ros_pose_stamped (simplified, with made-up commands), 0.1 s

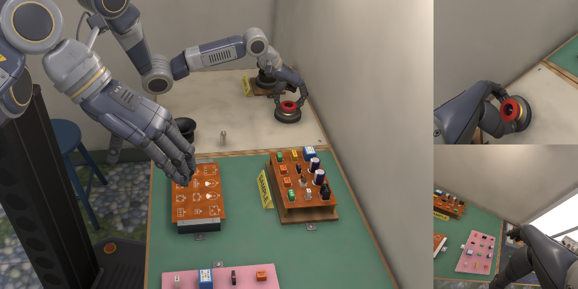R 356 -262 377, 0 0 -100, 100 0 0, 96, tips 15 -12 123, 21 106 124, 4 106 125, -13 107 122, -28 104 102. L 533 428 50, 0 0 -100, -96 -27 0, 44, tips 15 -16 124, 24 -76 125, 6 -75 125, -10 -42 56, -22 -42 51. Base. Camera 555 -681 777, -18 75 -63, 98 21 -2
right_pose: {position: {x: 0.3564, y: -0.2621, z: 0.3769}, orientation: {x: -0.707, y: -0.707, z: 0.001, w: 0.000}}
right_gripper: {position: 0.0960}
right_thumb: {thumb_x: 0.0149, thumb_y: -0.0120, thumb_z: 0.1231}
right_index: {index_x: 0.0211, index_y: 0.1057, index_z: 0.1242}
right_middle: {middle_x: 0.0039, middle_y: 0.1063, middle_z: 0.1253}
right_ring: {ring_x: -0.0125, ring_y: 0.1067, ring_z: 0.1216}
right_little: {little_x: -0.0282, little_y: 0.1044, little_z: 0.1022}
left_pose: {position: {x: 0.5327, y: 0.4278, z: 0.0503}, orientation: {x: 0.798, y: -0.603, z: -0.002, w: 0.001}}
left_gripper: {position: 0.0445}
left_thumb: {thumb_x: 0.0149, thumb_y: -0.0159, thumb_z: 0.1242}
left_index: {index_x: 0.0239, index_y: -0.0756, index_z: 0.1253}
left_middle: {middle_x: 0.0060, middle_y: -0.0750, middle_z: 0.1252}
left_ring: {ring_x: -0.0101, ring_y: -0.0422, ring_z: 0.0561}
left_little: {little_x: -0.0221, little_y: -0.0422, little_z: 0.0508}
base: {forward: 0.0000, left: 0.0000, turn_left: 0.000}

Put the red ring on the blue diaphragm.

right_pose: {position: {x: 0.3566, y: -0.2619, z: 0.3769}, orientation: {x: -0.707, y: -0.707, z: 0.001, w: 0.000}}
left_pose: {position: {x: 0.5328, y: 0.4282, z: 0.0542}, orientation: {x: 0.806, y: -0.592, z: 0.000, w: 0.001}}
left_gripper: {position: 0.0491}
left_thumb: {thumb_x: 0.0150, thumb_y: -0.0135, thumb_z: 0.1242}
left_index: {index_x: 0.0239, index_y: -0.0792, index_z: 0.1253}
left_middle: {middle_x: 0.0060, middle_y: -0.0786, middle_z: 0.1252}
left_ring: {ring_x: -0.0106, ring_y: -0.0417, ring_z: 0.0568}
left_little: {little_x: -0.0216, little_y: -0.0418, little_z: 0.0510}
base: {forward: -0.0002, left: 0.0000, turn_left: 0.000}
